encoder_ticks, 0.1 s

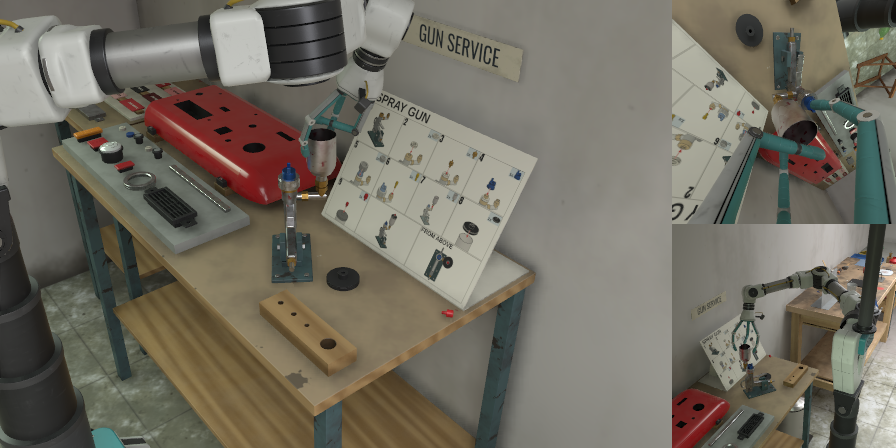R joints 102 43 -107 91 119 -71 -73, 600 -151 225, -12 37 -92, -38 84 39, 92, tips 0 53 154, 45 26 199, -45 26 200. Torso joints 471. Base. Camera -129 -1076 814, 53 65 -54, 78 -63 0
3203,2532,831,3079,3404,1245,1221,92,0,53,154,45,26,199,-45,26,200,471,0,0,2048

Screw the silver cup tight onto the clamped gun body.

3203,2532,831,3080,3404,1245,1221,89,0,53,155,44,26,199,-43,25,199,471,0,0,2048
